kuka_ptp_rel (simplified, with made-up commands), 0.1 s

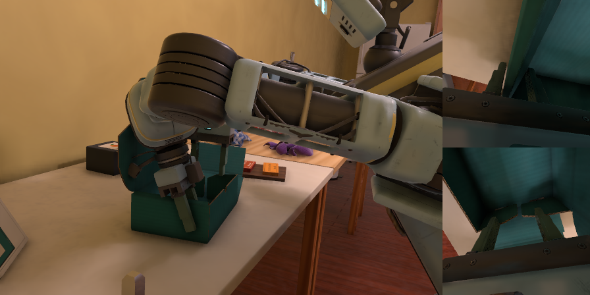R joints 135 26 -98 99 99 -86 -19, 515 -93 866, 1 0 -100, 100 1 1, 61. L joints 139 28 -116 96 -58 81 -119, 464 132 818, -36 -2 -93, 5 -100 0, 35. Torso joints 301. Base. Camera 197 850 1135, 28 -94 -21, -95 -30 6

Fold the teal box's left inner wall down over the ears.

R: GRIP(61.3)
L: GRIP(31.5)
